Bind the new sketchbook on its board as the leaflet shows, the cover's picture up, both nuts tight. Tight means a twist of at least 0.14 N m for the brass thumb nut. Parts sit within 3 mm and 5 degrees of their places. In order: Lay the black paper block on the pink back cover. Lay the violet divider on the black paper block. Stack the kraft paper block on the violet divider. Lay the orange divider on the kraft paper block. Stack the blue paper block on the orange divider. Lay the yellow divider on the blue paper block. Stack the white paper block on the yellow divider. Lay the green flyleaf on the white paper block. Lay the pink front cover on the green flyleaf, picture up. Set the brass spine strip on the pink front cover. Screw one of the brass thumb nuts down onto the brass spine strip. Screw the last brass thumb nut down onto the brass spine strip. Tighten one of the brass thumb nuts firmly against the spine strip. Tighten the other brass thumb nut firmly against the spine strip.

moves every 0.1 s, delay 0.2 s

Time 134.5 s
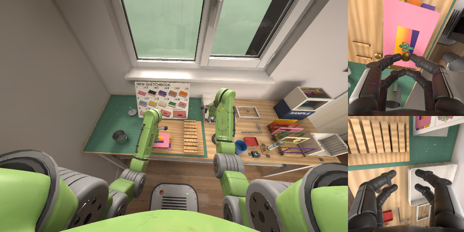C555 R560662364497597526506475597039t519472647i518528647m482528647r482472647e554625275 L460686332487599498519500402016t518515646i518483647m482494642r482506642e454643260 E502555

L462502484500488501500
L473505488500492501500
L484507492500495501500
L493506497t500490496i500514495m500502499r500498499
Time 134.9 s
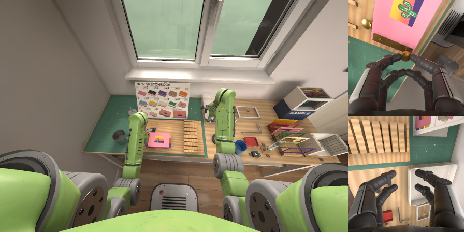C555 R560662364497597526506475597039t519472647i518528647m482528647r482472647e554625275 L446686326487599496534500406016t518515646i518483647m482494642r482506642e452644255 E502555

L498503499500499501500t500494497i500509497m500497501r500503501
hold
hold
hold
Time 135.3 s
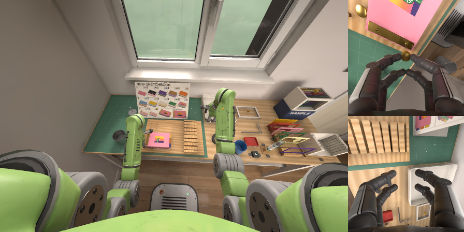C555 R560662364497597526506475597039t519472647i518528647m482528647r482472647e554625275 L443689325487599495537500407017t518516646i518483647m482493643r482508643e452644253 E502555

L500500499
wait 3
L501499499500498500500
L503499499500494500500
L507499500500489500500
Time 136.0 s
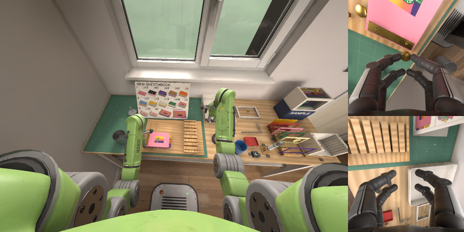C555 R560662364497597526506475597039t519472647i518528647m482528647r482472647e554625275 L443689325487599495537500407017t518516646i518483647m482492643r482509643e452644253 E502555

L510499500500485500500
L511499500500483500500
L510499501500483500500
L508499501500486499500t500492498i500510497m500501500r500499500
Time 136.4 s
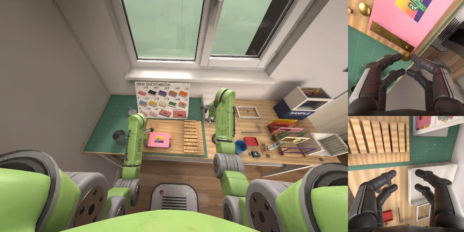C555 R560662364497597526506475597039t519472647i518528647m482528647r482472647e554625275 L446689326487599493549500413017t518516646i518483647m482492643r482509643e452644255 E502555

L505500500500491499500t500492497i500511496
L502502499
L501504499500499500500r500499500
L500505499i500512496
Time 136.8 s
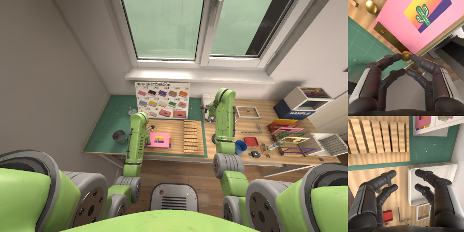C555 R560662364497597526506475597039t519472647i518528647m482528647r482472647e554625275 L449689326489599491565500424017t518516646i518483647m482492643r482508643e452644257 E502555

L500505499
L499504499
L499502499
Lt500493498i500509497m500499500r500501500
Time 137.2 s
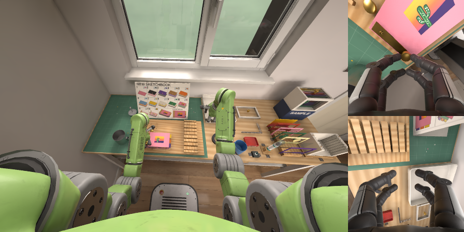C555 R560662364497597526506475597039t519472647i518528647m482528647r482472647e554625275 L449691326489599490566500425017t518516646i518483647m482492643r482508643e452645257 E502555

hold
hold
L500500499500506500500t500495498i500508498m500498501r500502501
L499500500500513500500i500506498m500497501r500503501
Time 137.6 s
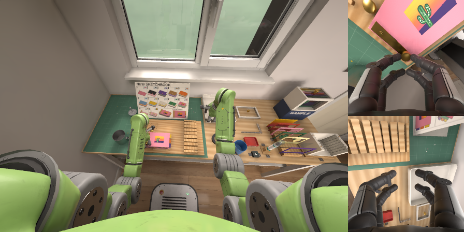C555 R560662364497597526506475597039t519472647i518528647m482528647r482472647e554625275 L449691326489599491566500425017t518516647i518483647m482491643r482508643e452645256 E502555

L498500502500524500500t500496498m500497501r500504501
L497500503500534500500t500496499i500506498m500497501
L498500504501543500500r500502501
L499499505501549500500
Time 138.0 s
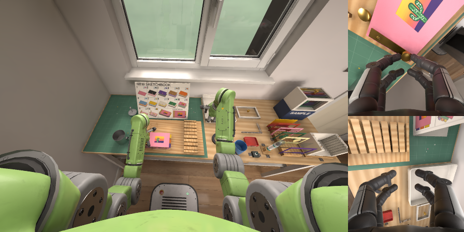C555 R560662364497597526506475597039t519472647i518528647m482528647r482472647e554625275 L448691327487599494540500408018t519516646i518482647m482488644r482512644e452645255 E502555

L500499506500553500500
L501499507500555500500t500495498i500507498m500501500r500499500
L502499506500556500500i500508497m500502499r500498499
L503499506501557500500t500494498i500509497r500497499
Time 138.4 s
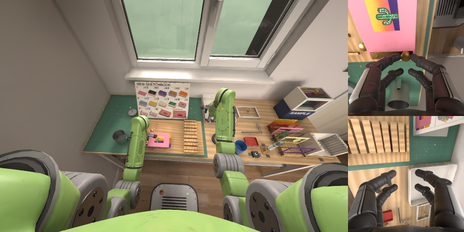C555 R560662364497597526506475597039t519472647i518528647m482528647r482472647e554625275 L448691330487599504469500405018t519516647i518482647m482488645r482513645e452645252 E502555

L505500505501557500500m500502499
L506500503500556500500
L507499502500556500500
L507499501500556500500
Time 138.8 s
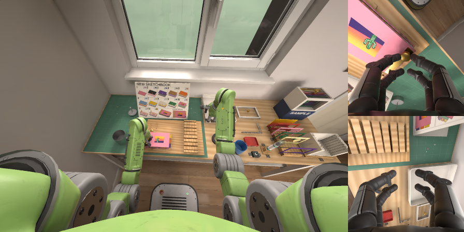C555 R560662364497597526506475597039t519472647i518528647m482528647r482472647e554625275 L450691333494599513410500457018t519516647i518482647m482490644r482510644e452645249 E502555

L507500499501556500500
L508499498501557500500
L507499496500557500500
L506500495500557500500
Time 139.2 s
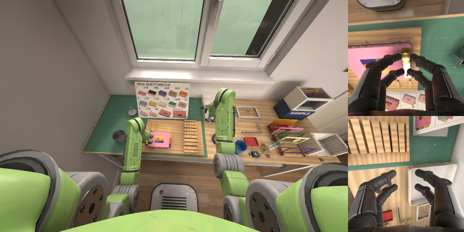C555 R560662364497597526506475597039t519472647i518528647m482528647r482472647e554625275 L454691333505599513406500534018t519516647i518482647m482490644r482510644e452644249 E502555

L505500494500556500500
L504499493500557500500
L503499492500556500500
L502499492500556500500
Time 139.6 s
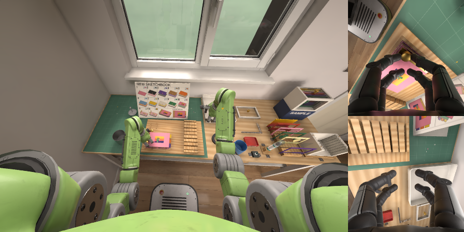C555 R560662364497597526506475597039t519472647i518528647m482528647r482472647e554625275 L456691331512599507450500587018t519516647i518482647m482490644r482510644e451643251 E502555

L500500491500557500500
L498500491500557500500
L497500492500557500500
L496499493500557500500i501507498
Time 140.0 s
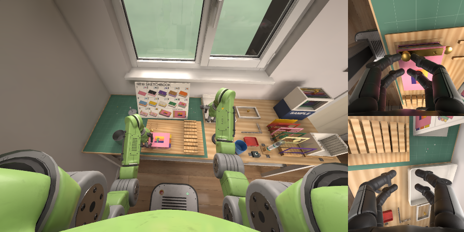C555 R560662364497597526506475597039t519472647i518528647m482528647r482472647e554625275 L456691327513599494536501593018t519516647i518483647m482490644r482510644e451639254 E502555

L495499494500557500500
L494500495500556500500
L493500496500555500500
L493499497500551500500t500495498i501506498
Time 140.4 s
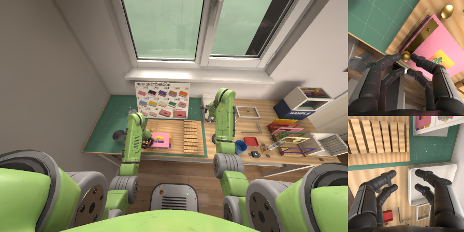C555 R560662364497597526506475597039t519472647i518528647m482528647r482472647e554625275 L455691325506599487588501548018t519516647i518482647m482490644r482510644e451636256 E502555

L494499498500540500500t500498499i500502499
L496500499500527500500t500501500i500499500m500499500r500501500
L498500499500513500500t500501500i500499500m500498500r500502500
L499500499500505500500t500502500i500498500m500497500r500503500
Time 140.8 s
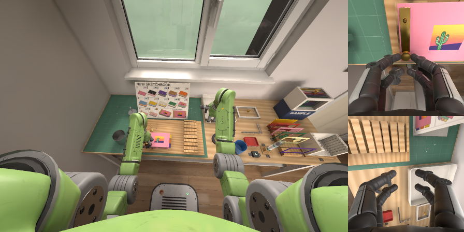C555 R560662364497597526506475597039t519472647i518528647m482528647r482472647e554625275 L452691324497599486598501482020t519517647i518481647m482490644r482510644e452633256 E502555

Lt500503500i500497500m500497500r500503500
L500499500t500505500i500495500m500494501r500507501
Li500497500m500492502r500508502
Lm500493502r500507502
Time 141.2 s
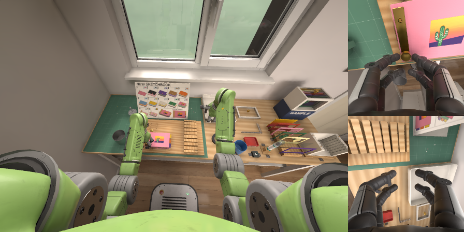C555 R560662364497597526506475597039t519472647i518528647m482528647r482472647e554625275 L452691325496599486597501478026t519521647i518478647m482486644r482514644e452633256 E502555

L501499499500495500500m500495502r500505502
L502498499500487500500m500497501r500503501
L503497499501473500500r500502500
L505497499501458500500
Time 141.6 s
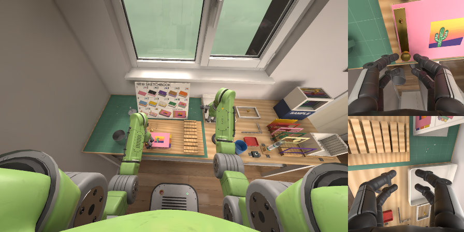C555 R560662364497597526506475597039t519472647i518528647m482528647r482472647e554625275 L452691325497599486598501482030t519523647i518477647m482479646r482521647e452633256 E502555

L506496500500448499500m500499500
L506495502500444499500
L506495504500441500500
L505496504500440500500
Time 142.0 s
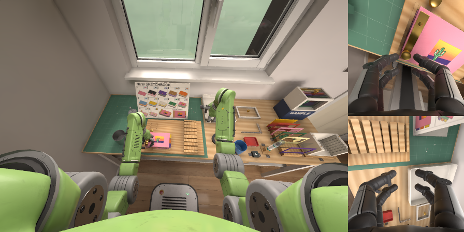C555 R560662364497597526506475597039t519472647i518528647m482528647r482472647e554625275 L455689325507599488587500550030t519523647i518477647m482478646r482523646e451636256 E502555

L504497505500441500500
L503498506500441500500
L501498507500440500500
L499499507500440500500
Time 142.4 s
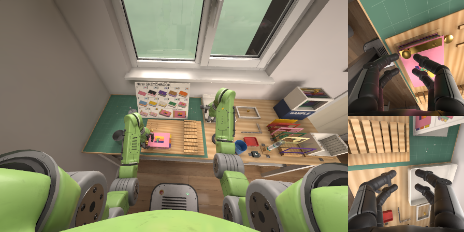C555 R560662364497597526506475597039t519472647i518528647m482528647r482472647e554625275 L456688328513599496531500595030t519523647i518477647m482477647r482523646e451639254 E502555

L498500507500441500500
L497500506500441500500
L495499505500440500500
L494499504500440500500
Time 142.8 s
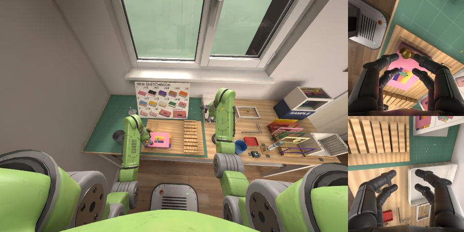C555 R560662364497597526506475597039t519472647i518528647m482528647r482472647e554625275 L456688331511599508441500581030t519523647i518477647m482477647r482523646e451643251 E502555

L493500502500440500500
L492501501501441500500
L492501500501441500500
L493502498500440500500
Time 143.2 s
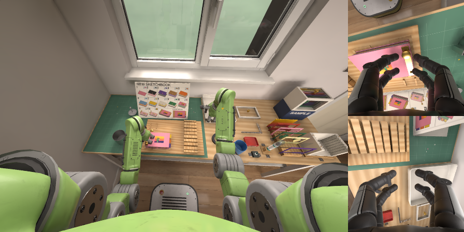C555 R560662364497597526506475597039t519472647i518528647m482528647r482472647e554625275 L453688333501599514400500509030t519523647i518477647m482477647r482523646e452644249 E502555

L493503496500440500500
L493504495500440500500
L495504493500441500500
L496504492500441500500
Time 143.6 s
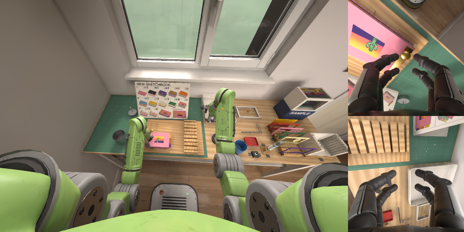C555 R560662364497597526506475597039t519472647i518528647m482528647r482472647e554625275 L449690332490599510427500432030t519523647i518477647m482477647r482523646e452645250 E502555

L497503492500441500500
L499501492500441500500t500499500i500502500
L500500492500446500500t500493500i500506500m500506500r500494500
L501500493500454500500t500489500m500511500r500489500
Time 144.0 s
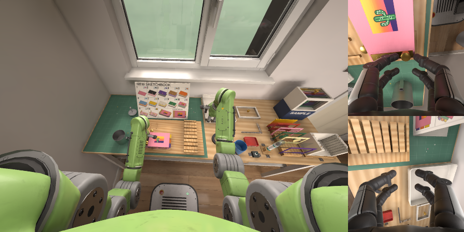C555 R560662364497597526506475597039t519472647i518528647m482528647r482472647e554625275 L448691329486599500502500400030t519523647i518477647m482477647r482523646e452645254 E502555

L501500495500468500500t500494499i500506499m500505500r500495500
L501500497500483500500t499499499i500506499m500505500r500495500
L500500499500493500500t500494498i500507498m500504498r500496498
Lt500489496i500514495m500512495r500488495
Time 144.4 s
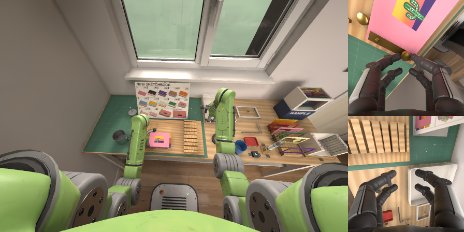C555 R560662364497597526506475597039t519472647i518528647m482528647r482472647e554625275 L449691327487599493548500412019t519517647i518482647m482485647r482515647e452645256 E502555

L500499499t500483493i500520491m500517492r500483492
Li500520491
hold
L500499500500505500500t500487495i500517493m500506497r500494497
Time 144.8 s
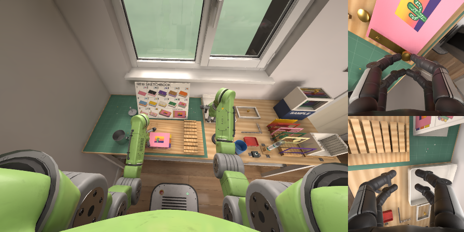C555 R560662364497597526506475597039t519472647i518528647m482528647r482472647e554625275 L449691327488599493550500413016t518516647i518483647m482494643r482506643e452645256 E502555

L499499501500512500500t500489496i500515495m500504499r500496499
L499499502500525500500t500490496i500513495m500502499r500498499
L499499504500539500500t500490497i499511496m500501500r500499500
L499499506501550500500t500491497i499511496m500501500r500499500
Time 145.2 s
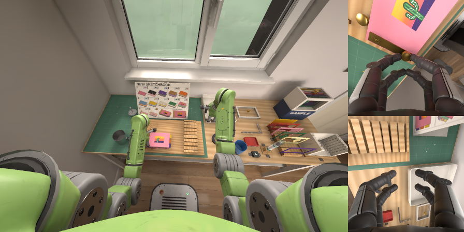C555 R560662364497597526506475597039t519472647i518528647m482528647r482472647e554625275 L448691327486599495534500406017t518516647i518483647m482494643r482506643e452645255 E502555

L500499506501555500500t500492497i499510496m500501500r500499500
L502499506500556500500i499510497m500500499r500500499
L504499506500556500500i499510497m500500499r500501500
L505499505500556500500i499510497m500499500
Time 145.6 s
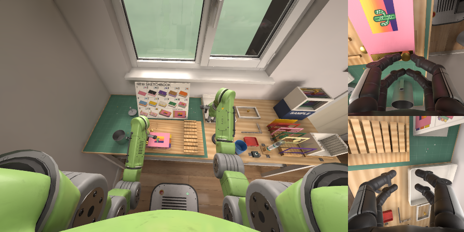C555 R560662364497597526506475597039t519472647i518528647m482528647r482472647e554625275 L448691330487599506461500408017t518516647i518482647m482493644r482507644e452645252 E502555

L506499504500556500500t500493498i499510497
L507499502500557500500i499510497
L507499501500557500500
L507499500500556500500i499510496
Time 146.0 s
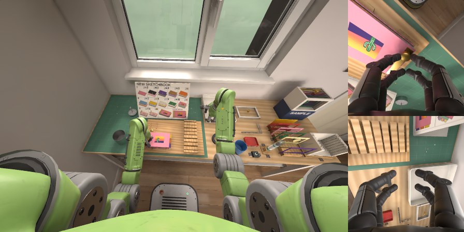C555 R560662364497597526506475597039t519472647i518528647m482528647r482472647e554625275 L451691333495599513407500463017t518516647i518482647m482492644r482508644e452645249 E502555

L507499498500556500500i499510496
L507499496500556500500i499509496
L507499495500557500500i499509496
L506499494500557499500i499509497
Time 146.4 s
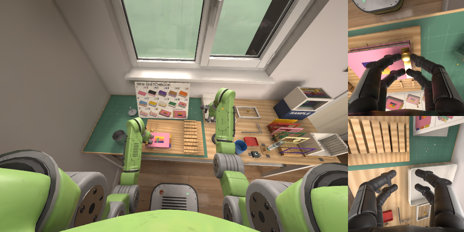C555 R560662364497597526506475597039t519472647i518528647m482528647r482472647e554625275 L454691333504599513405500532017t518516647i518482647m482492644r482508644e452644249 E502555

L504499493500557500500i498509497
L503499492500557500500i498509497
L502499491500557500500i498509497
L500499491500556500500i498509497
